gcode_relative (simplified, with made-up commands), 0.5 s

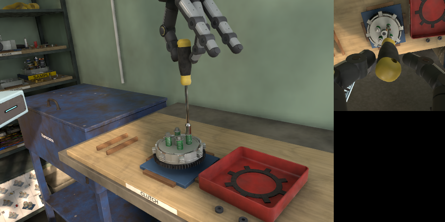R 727 2 307, 0 -1 -100, 60 -80 1, 41, tips 0 -34 176, 30 123 158, 0 31 178, -30 124 157. Camera 723 -590 371, -7 94 -32, 100 5 -7

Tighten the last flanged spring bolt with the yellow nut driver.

G91 G1 X0.9 Y1.2 Z0.0 A0.1 B0.5 C47.1 S40.7
